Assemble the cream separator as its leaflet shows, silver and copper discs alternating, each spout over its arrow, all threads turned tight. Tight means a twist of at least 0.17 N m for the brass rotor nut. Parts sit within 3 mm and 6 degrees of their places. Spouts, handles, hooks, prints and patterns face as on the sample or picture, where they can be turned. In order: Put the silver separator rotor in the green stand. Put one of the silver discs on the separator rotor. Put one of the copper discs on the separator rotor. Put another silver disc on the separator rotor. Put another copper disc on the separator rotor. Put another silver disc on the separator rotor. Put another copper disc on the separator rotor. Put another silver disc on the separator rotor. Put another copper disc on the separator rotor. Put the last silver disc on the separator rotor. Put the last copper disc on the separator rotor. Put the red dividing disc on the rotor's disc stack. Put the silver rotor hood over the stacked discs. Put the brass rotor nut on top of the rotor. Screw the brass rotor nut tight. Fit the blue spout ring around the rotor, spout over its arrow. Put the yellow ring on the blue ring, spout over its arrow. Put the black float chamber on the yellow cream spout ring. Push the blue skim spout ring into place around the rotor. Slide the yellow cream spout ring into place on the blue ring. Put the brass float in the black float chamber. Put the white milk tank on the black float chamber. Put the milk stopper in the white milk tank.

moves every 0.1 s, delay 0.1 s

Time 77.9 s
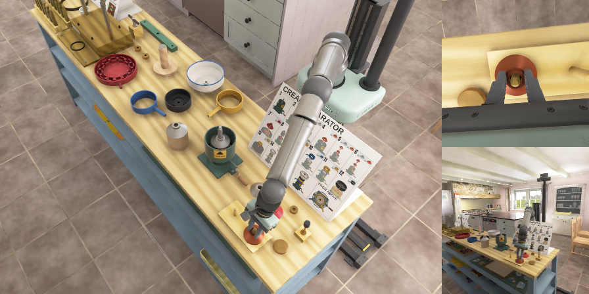C552 R527801385480597484438500578028e577709468

R500475500
R499473503
R495469514
R491468526
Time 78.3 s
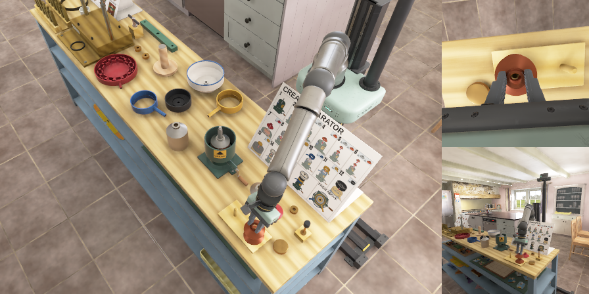C552 R526789387480597484438500578028e578699471

R487468535
R486471540
R485472543
R484473544
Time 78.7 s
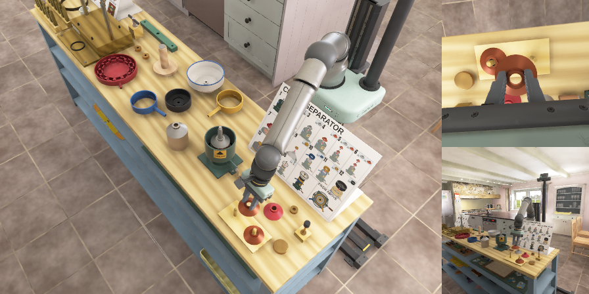C552 R520775404480597483438500578028e576679483

R484475544
R484476544
R484476545
R484476545
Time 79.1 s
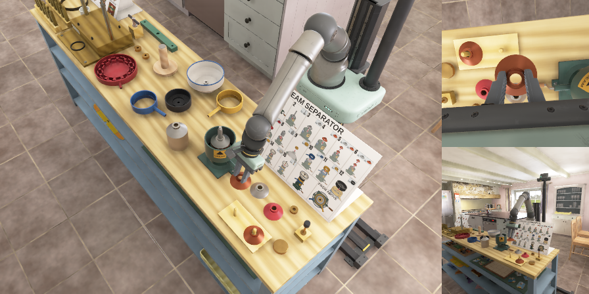C552 R513764424480597484438500578028e575665496

R484476545
R484477545
R483479546
R483481547
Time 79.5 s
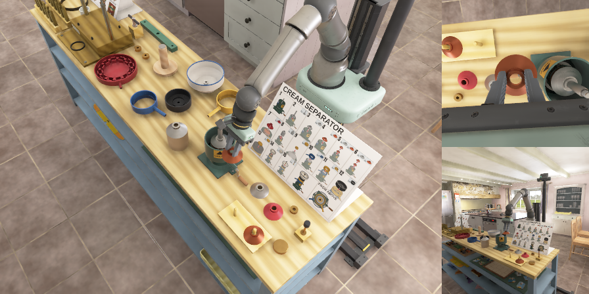C552 R506754445480597484438500578028e575655510

R483483547
R484486546
R486494540
R489503531
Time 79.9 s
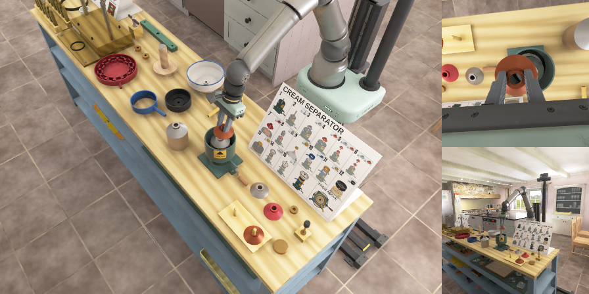C552 R499748465480597484438500578028e575649522

R493508518
R497509507
hold
R500502500
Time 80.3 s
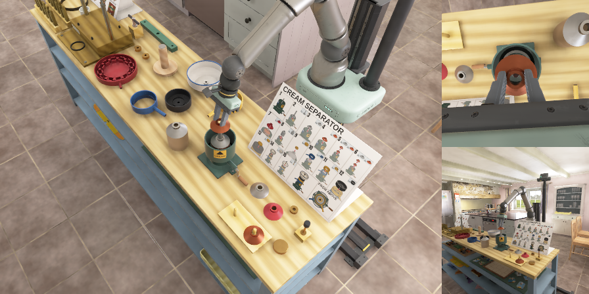C552 R497751470480597484438500578028e573649523

hold
hold
R500507500
R500514500
R500519500
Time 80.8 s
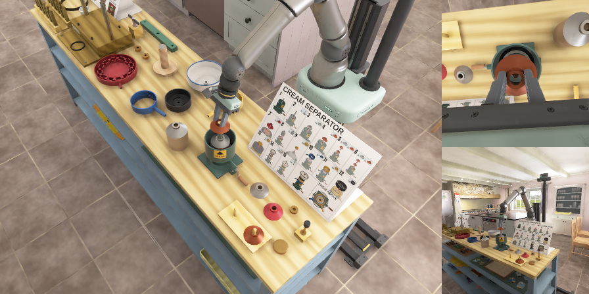C552 R497754470480597484438500578028e572650522

R500521500
R500521500
R500521500
R501523500
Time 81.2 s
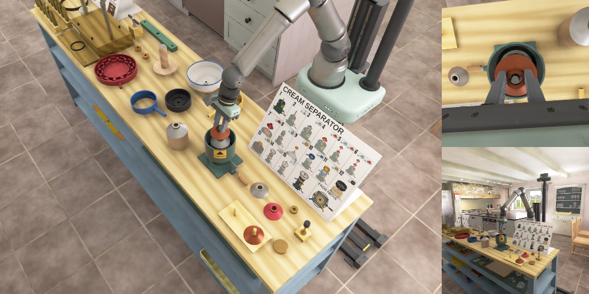C552 R497762470480597484438500578028e569652521

R500523500
R500518500
R500510500
R500504500
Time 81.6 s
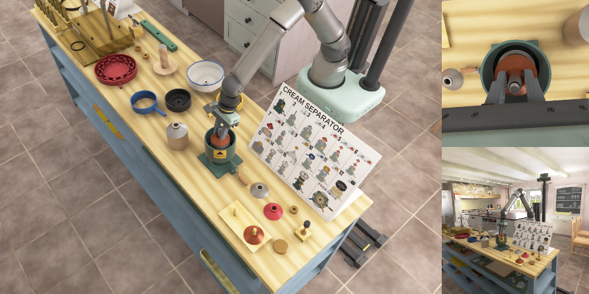C552 R497771470480597484438500578028e566656518

R500501500
hold
hold
R500500500500500499513
hold
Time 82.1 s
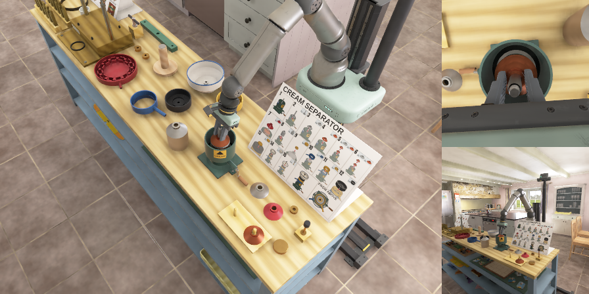C552 R497772470480597484438500578033e565656518

hold
hold
R500495500
R500486500
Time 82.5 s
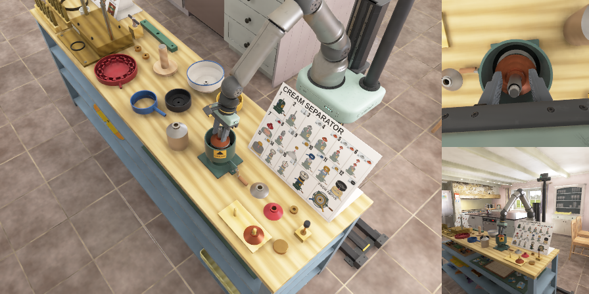C552 R497771470481597484438500578041e565656518

R502473498
R505460496500501500500
R512458489501504498503
R523467479503506496500
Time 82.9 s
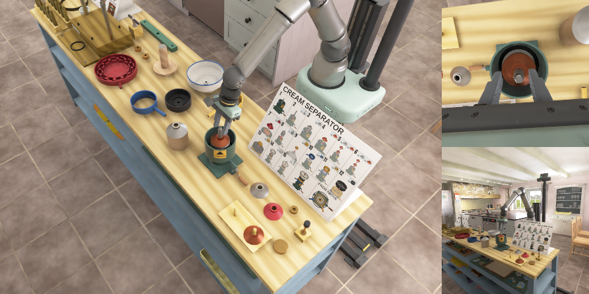C552 R500756467481597485440501580044e572650521

R530487471504507495500
R534508469504509495500
R533524469503509495500
R532531471503508495500
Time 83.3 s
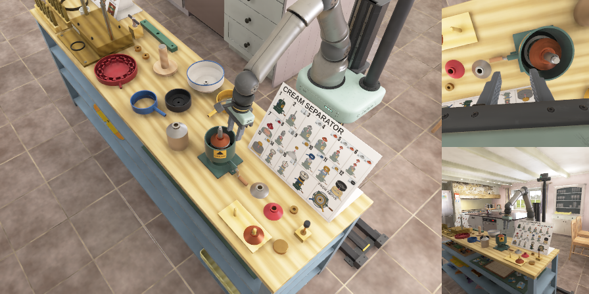C552 R514757454487599492451500587044e578652512

R530534473503507495503
R529537474502507495500
R527539475502507495500
R525541477502506496500
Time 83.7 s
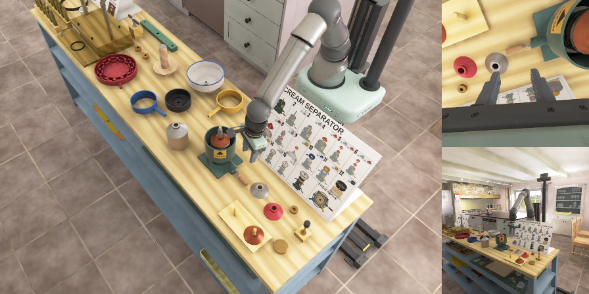C552 R527774442494600498461500592047e577661499

R522543479501505496500
R520546482501505496500
R514544487501504498500
R509538492500502499500
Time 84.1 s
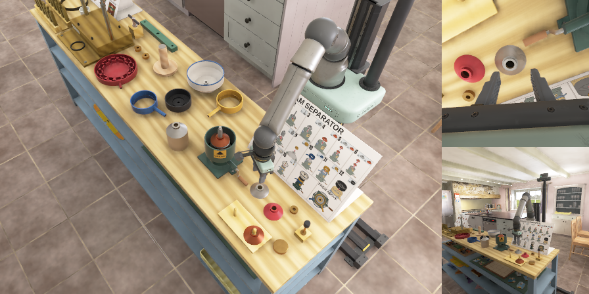C552 R536793434499600500468499595047e576673487

R504528497
R501517499
R501508499
R500503500
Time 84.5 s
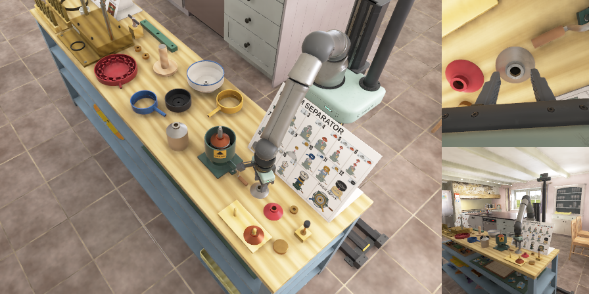C552 R537802433500600500468500595047e574678484

hold
hold
hold
R500505500
R500510500
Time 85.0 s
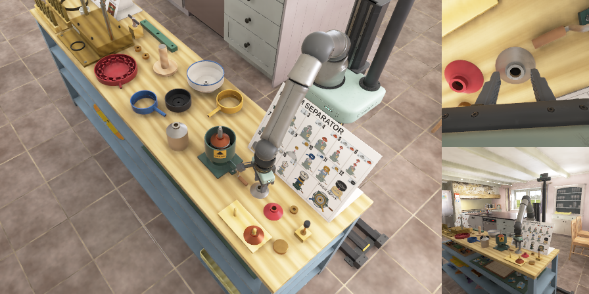C552 R537803433500600500468500595047e574679484

R501510500
R501508501
hold
hold
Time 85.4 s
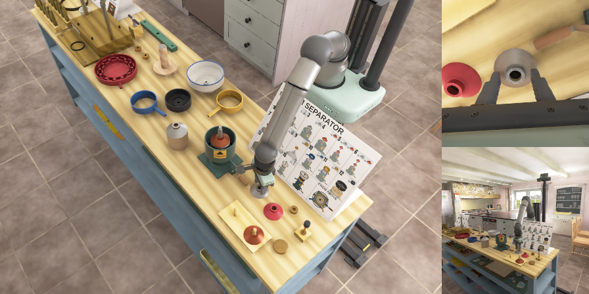C552 R537807434500600500468500595047e573681483

R500500500500500500460
R500500500500500500460
R500500500500500500471
hold
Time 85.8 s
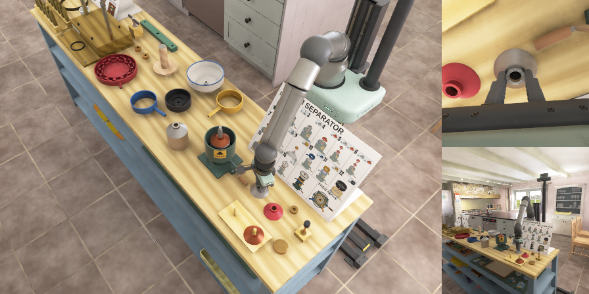C552 R537807434500600500468500595028e573681483

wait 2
R500491500
R500479500
R499464500
R498453501
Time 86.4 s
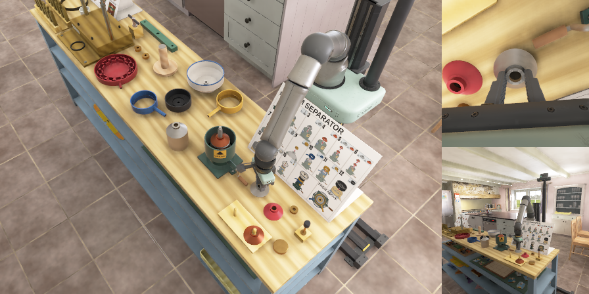C552 R537800434500600500468500595028e575675486

R497448503
R495448505
R491449508
R488449511
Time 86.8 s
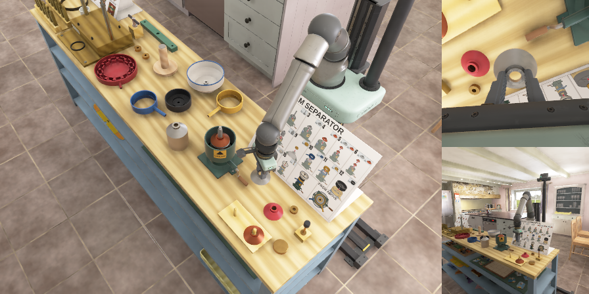C552 R536780435500600500468500595028e578666492

R484452515
R480456519
R474463525500500499500
R470471529
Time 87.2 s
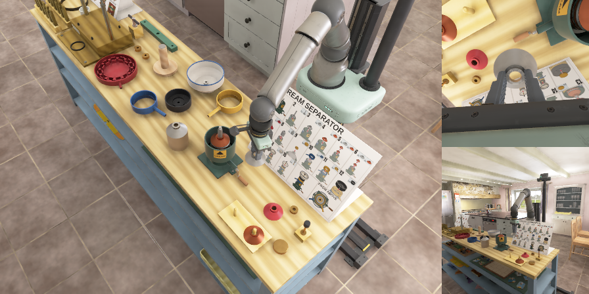C552 R529759442500600500468500595028e580657503

R465480532
R463487535
R462492537
R463496536
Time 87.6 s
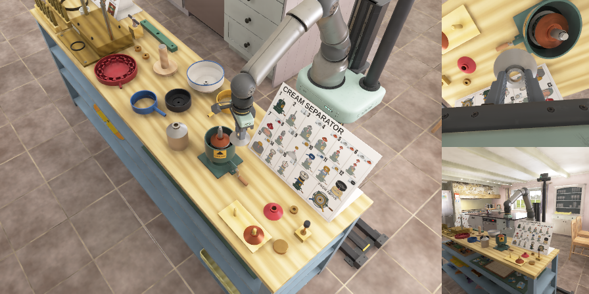C552 R514749456501600499468501595028e575654511

R469503529
R476509522
R486510513
R495509505
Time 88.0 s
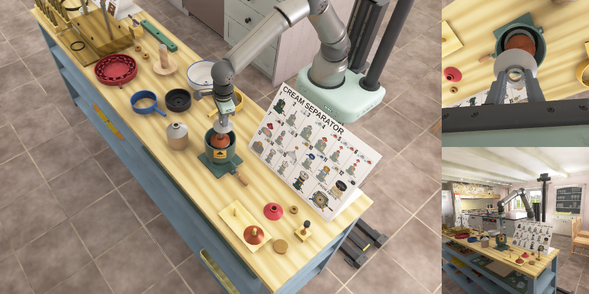C552 R499749469501600500468501595028e569655515

R499505501
hold
R500500500
hold
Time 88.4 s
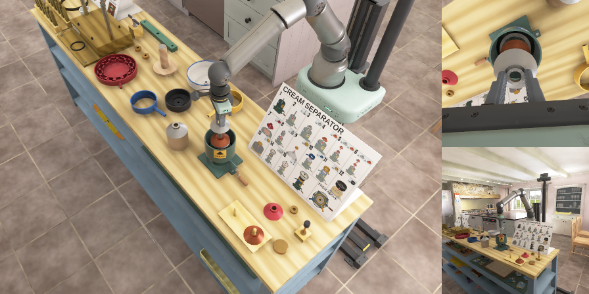C552 R498752471500600500468500595028e567656515

R500501500
R500506500
R500513500
R501518500
R501520500
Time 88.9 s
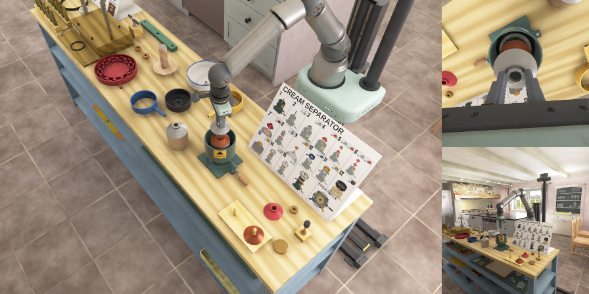C552 R498756471501600500468500595028e566658514

R500520500
R499520500e497507492
R500520500
R501520499
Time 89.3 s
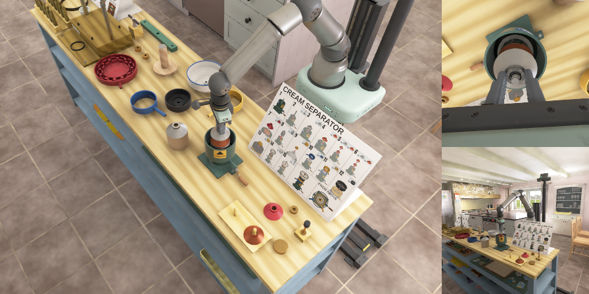C552 R498765471501600500468501595028e564661511

R500515500
R500510500
hold
hold
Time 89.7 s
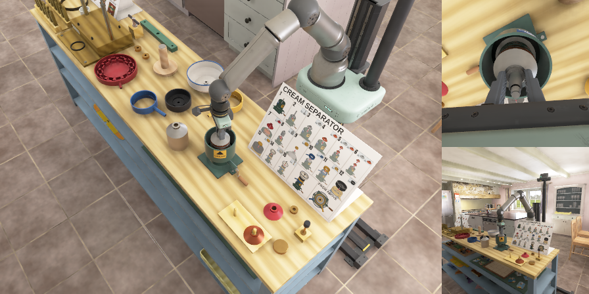C552 R498771470501600500468500595028e563663510

hold
R500500500500500500513
hold
hold
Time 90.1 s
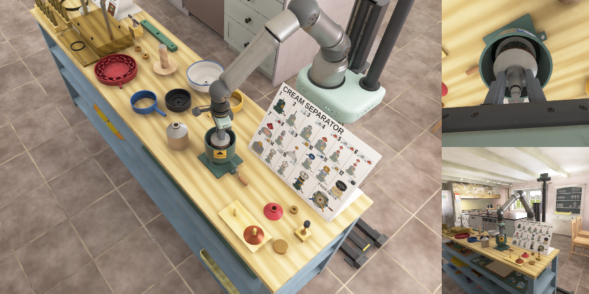C552 R498771470500600500468500595041e563663510

hold
R500496500
R500488500
R501475498
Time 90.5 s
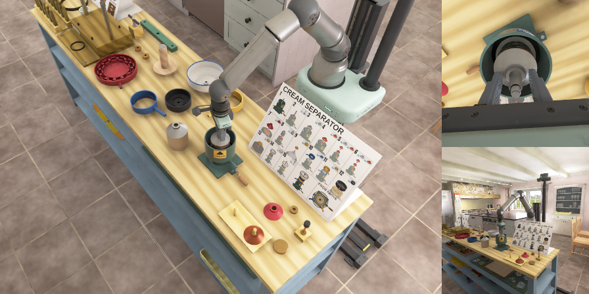C552 R498770470501600500468501595041e563662510

R502462493500500501500
R505459483499498502500
R510465472499496502500
R513477462499496503503
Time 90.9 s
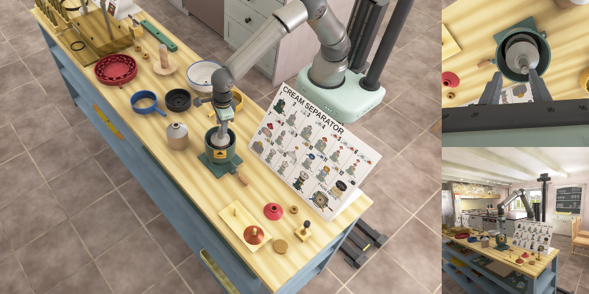C552 R501752463498600498465501594041e570657511

R515491455499495504500
R516502453499494503500
R515510453499495503500
R515515454498495504500
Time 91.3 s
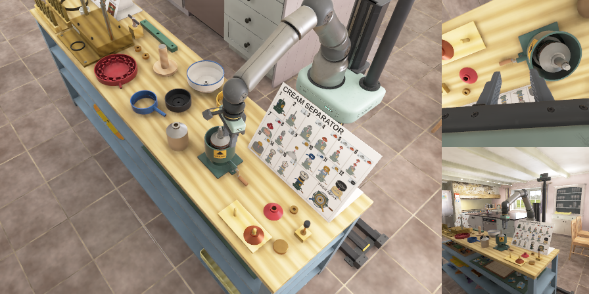C552 R507751443493600497458500591044e573661503

R516518455498495504500
R515520456498495504500
R514522456498495504500
R514523457498495503503
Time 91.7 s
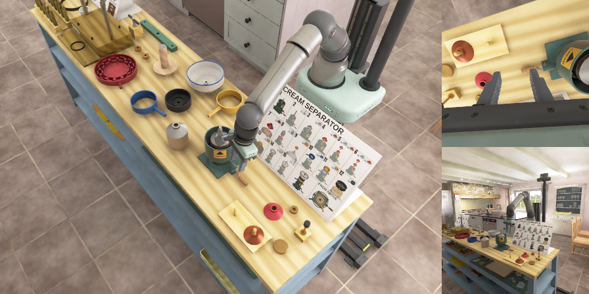C552 R514760423487599493451500587044e574669492

R514524458497495503500
R514526459497495503500
R514527460498495503500
R513529461498495503500
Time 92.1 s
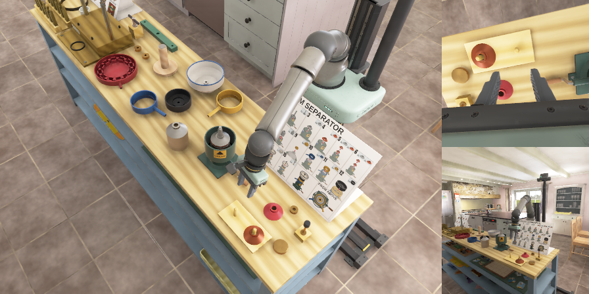C552 R521772404484598489445500583047e576681481

R512532463498495503500
R512535466498496503500
R511538469498497503500
R508537476498497502500
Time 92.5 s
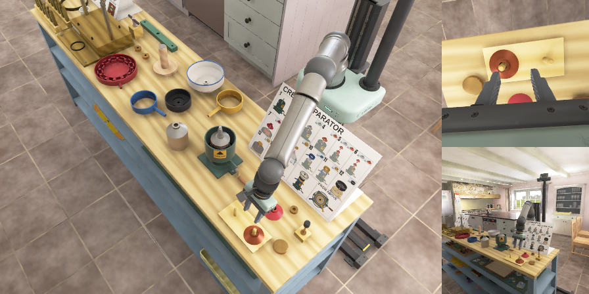C552 R526785390481597486440500580047e577694474

R504532486
R502524493
R501515497
R500508499
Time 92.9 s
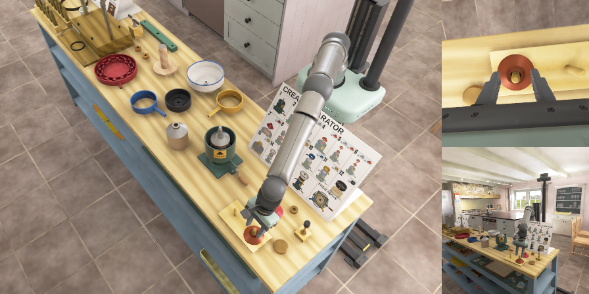C552 R527799384480597485438500579047e577708468

hold
R500500500
hold
hold
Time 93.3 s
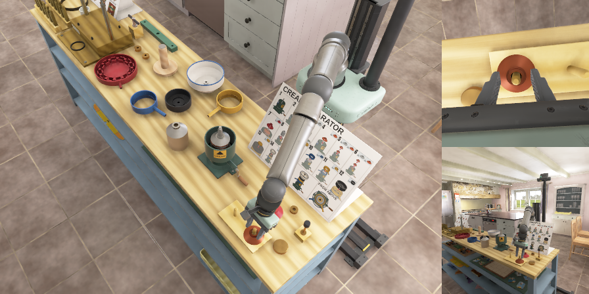C552 R527799384480597484438500579047e577709468

R500505500499499501500
R500510501
R500510501
R500507500
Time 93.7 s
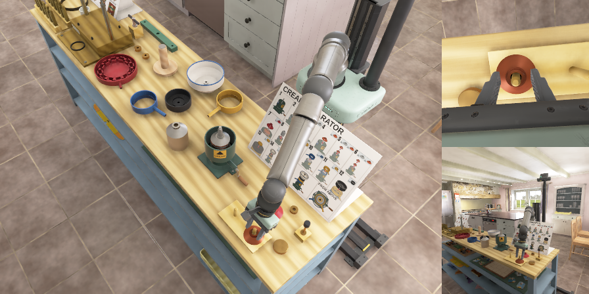C552 R527803385479596483438500578047e577710468

R500504500
hold
hold
R500500500500500500460
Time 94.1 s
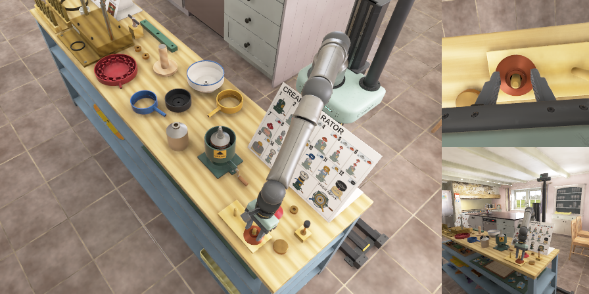C552 R527803384479596483438500578047e577710468

R500500500500500500460
R500500500500500500460
hold
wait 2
R500493500
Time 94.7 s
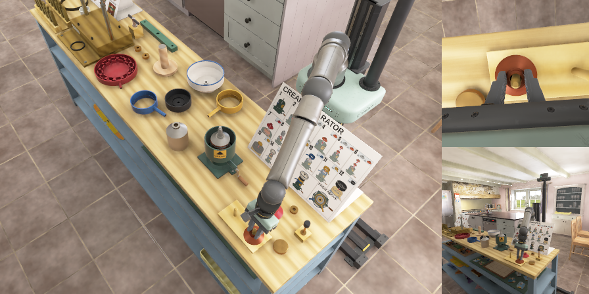C552 R527803384479596483438500578027e577710468

R500484500
R500477500
R500474501
R498472506
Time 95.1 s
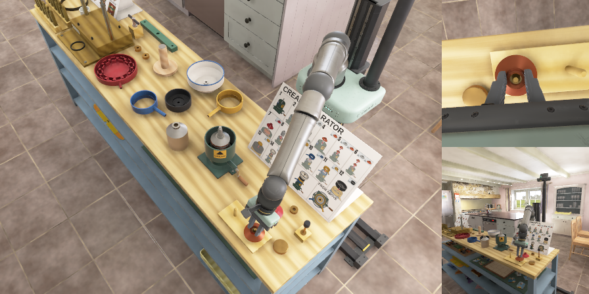C552 R527794385479596483438500578027e578704469

R495471513
R491471524
R488471534
R486471539
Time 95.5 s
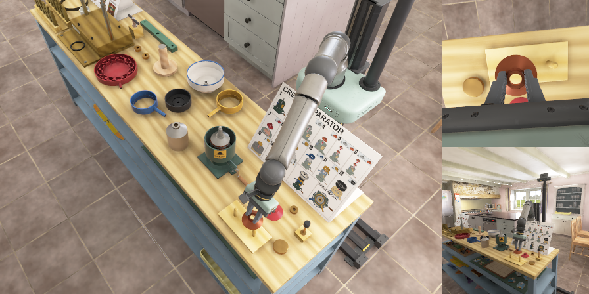C552 R525783393479596483438500578027e578693473

R485473540
R486475541
R485476542
R484476542
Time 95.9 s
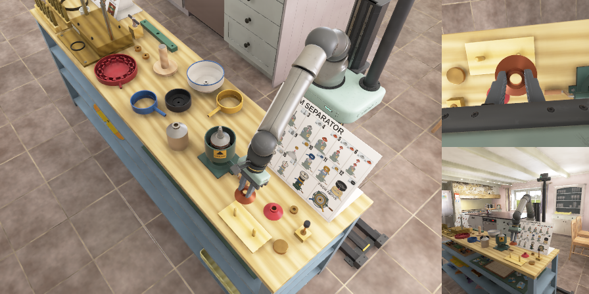C552 R517770413479596483437500578027e576672489

R485477542
R485477542
R485478542
R485479543
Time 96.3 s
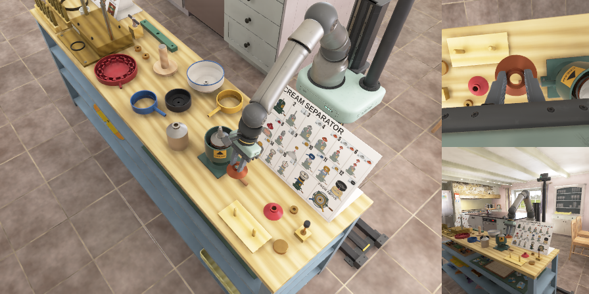C552 R510760432479596483437500578027e575660502

R485479543
R484480543
R484482544
R484485545
